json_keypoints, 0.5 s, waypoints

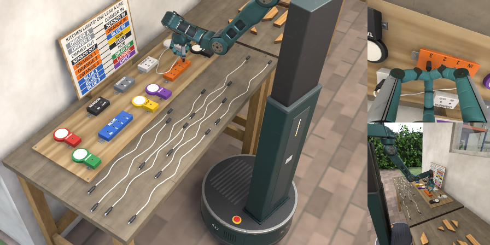R 499 61 71, 0 0 -100, 1 100 0, 0, tips 0 -4 137, 8 4 138, -7 4 137. Base. Camera -770 1224 1346, 51 -48 -71, -68 -74 1
{"arm": {"points": [498.1, 60.5, 191.1, 498.5, 50.8, 71.1, 498.7, 70.8, 71.2], "thumb": [0.0, -4.3, 136.8], "index": [7.8, 4.5, 137.7], "middle": [-6.5, 3.8, 136.7]}, "base": [0.0, 0.0, 0.000]}

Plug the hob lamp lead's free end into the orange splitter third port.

{"arm": {"points": [496.1, 59.0, 164.5, 495.3, 33.0, 44.5, 495.9, 84.7, 44.5], "thumb": [0.0, 19.6, 111.4], "index": [-23.3, -13.6, 98.3], "middle": [24.2, -14.1, 98.3]}}
